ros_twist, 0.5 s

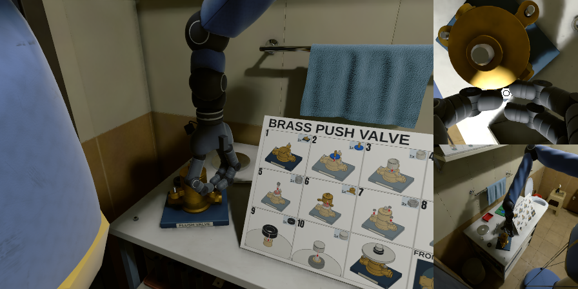R 605 -40 886, -1 0 -100, 90 -43 -1, 3, tips 0 -15 158, 15 13 160, -15 9 159. Camera 69 -281 1276, 84 36 -42, 37 -93 -4

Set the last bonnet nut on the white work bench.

twist: {linear: {x: 0.001, y: -0.001, z: 0.009}, angular: {x: 0.00, y: 0.00, z: 0.00}}
gripper: {position: 0.000}
thumb: {thumb_x: 0.000, thumb_y: 0.002, thumb_z: 0.000}
index: {index_x: 0.000, index_y: 0.000, index_z: 0.000}
middle: {middle_x: 0.000, middle_y: -0.002, middle_z: 0.000}
